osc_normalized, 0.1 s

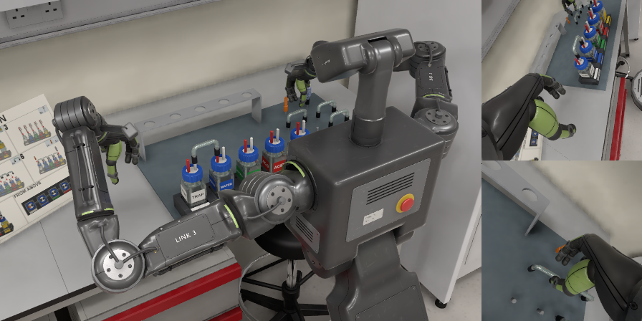R 607 -238 108, -5 -1 -100, 100 0 -5, 29, tips 15 25 124, 24 69 125, 6 69 125, -10 40 66, -21 39 59. L 319 428 283, -1 1 -100, -68 73 1, 60, tips 15 -9 124, 24 -85 125, 6 -85 126, -10 -40 66, -22 -40 59. Base. Camera -669 663 1038, 70 -38 -60, -49 -87 -2

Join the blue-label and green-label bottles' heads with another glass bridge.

[0.001, 0.002, -0.005, 0.000, 0.000, 0.000, 0.40, 0.000, 0.000, 0.000, 0.000, 0.000, 0.000, 0.000, 0.000, 0.000, 0.000, 0.000, 0.000, 0.000, 0.000, 0.000, 0.000, 0.002, -0.001, 0.000, 0.000, 0.000, -0.26, 0.000, 0.000, 0.000, 0.000, 0.000, 0.000, 0.000, 0.000, 0.000, 0.000, 0.000, 0.000, 0.000, 0.000, 0.000, 0.000, 0.000, 0.000]
